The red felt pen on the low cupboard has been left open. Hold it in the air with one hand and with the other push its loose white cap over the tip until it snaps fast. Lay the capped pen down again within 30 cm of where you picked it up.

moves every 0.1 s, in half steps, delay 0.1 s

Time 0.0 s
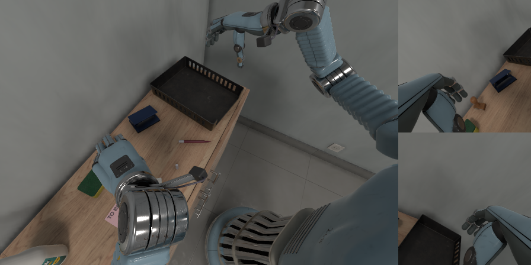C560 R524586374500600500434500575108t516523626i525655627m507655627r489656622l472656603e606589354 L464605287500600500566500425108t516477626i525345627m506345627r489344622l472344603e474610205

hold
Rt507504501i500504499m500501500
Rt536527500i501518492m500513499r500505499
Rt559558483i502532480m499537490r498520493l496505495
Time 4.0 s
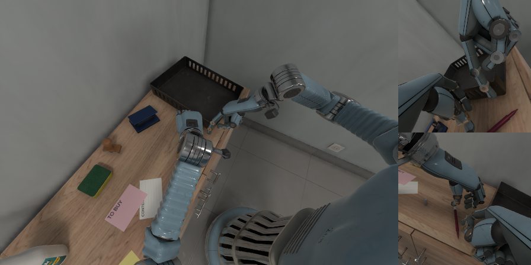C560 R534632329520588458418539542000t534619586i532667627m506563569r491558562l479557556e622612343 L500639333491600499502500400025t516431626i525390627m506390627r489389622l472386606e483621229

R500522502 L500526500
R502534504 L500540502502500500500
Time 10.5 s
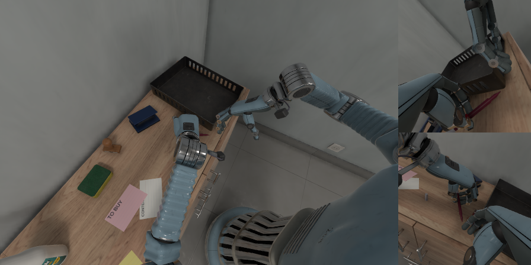C560 R540632329521588458418540542108t516525627i525652628m506652627r489651623l472652606e628611343 L497645334491600500502500400005t516424626i525402627m506402627r489403622l472403606e484622226

R475502486506496504500t500509500i500489500m500488500r500488500l500490499 L474488472501494488500
R463502481510494507500t500507500i500489500m500488500r500488500l500490499 L461482459501488484500
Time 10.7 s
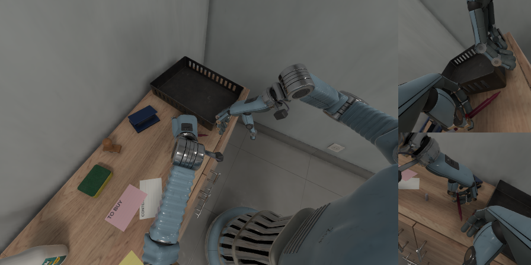C560 R538632328521589460417538542091t516536627i525644628m506643627r489643622l473640607e626612343 L496644332494600500503501400005t516424626i525402627m506402627r489403622l472403606e483622223

R454504476511492509500i500489499m500488500r500488500l500489499 L450478448504486478500
R446506470513490511500t500506498i500489499m500488500r500488500l500489499 L443476437504484474500
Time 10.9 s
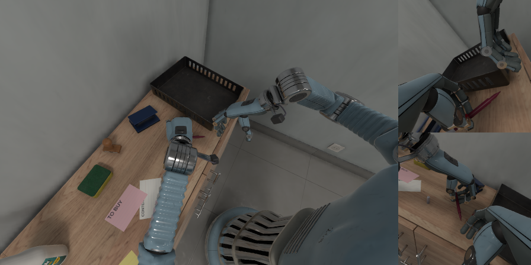C560 R534633326519591464415534541081t516538630i525636628m506635627r489635622l473633607e622613343 L491642327501600501508501400005t516424626i525402627m506402627r489403622l472403606e481621217

R442506469515490511500t500505499i500488500m500489500r500489500l500496500 L437474435502484472500
R440504469515490511500t500509500i500494500m500495500r500495500l500497500 L439476435502484472500
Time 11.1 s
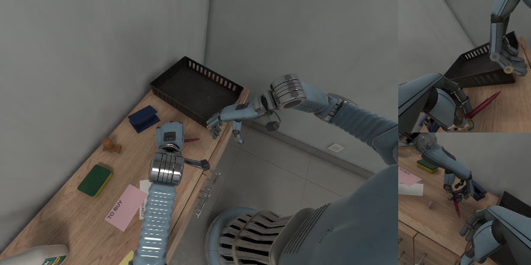C560 R527634323517594469413529539069t516542628i525629627m506627627r489627622l473627606e616614343 L485639320511599503515501401005t516424626i525402627m506402627r489403622l472403606e480619209

R442506469515490511500t500512500i500495500m500496500r500497500 L439480435502482472500
R442506469515490511500t500512500i500497500 L439484435502480470500
